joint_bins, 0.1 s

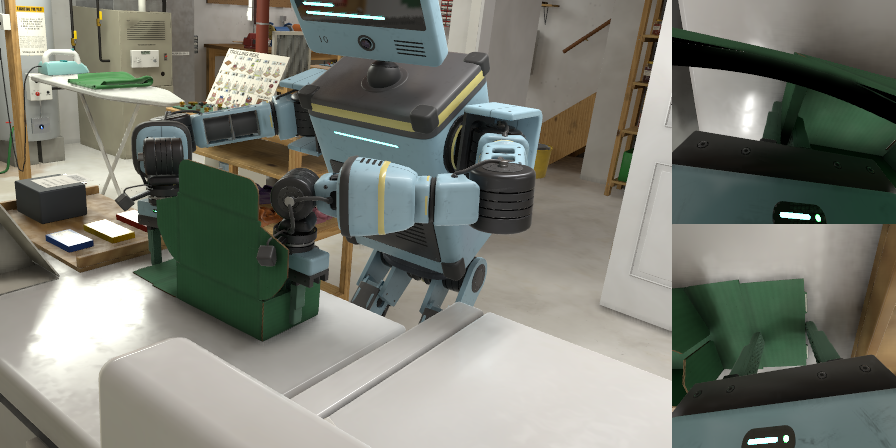R joints 105 37 -77 96 81 -90 49, 545 -171 16, 3 10 -99, 14 -99 -9, 59. L joints 119 33 -95 94 90 -85 62, 538 156 26, 0 -1 -100, 3 -100 1, 9. Torso joints 385. Base. Camera 1234 808 517, -73 -60 -33, -65 76 7

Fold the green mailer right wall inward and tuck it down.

124 136 132 137 125 140 127 134 128 128 128 128 128 128 128 0 128 128 128 128
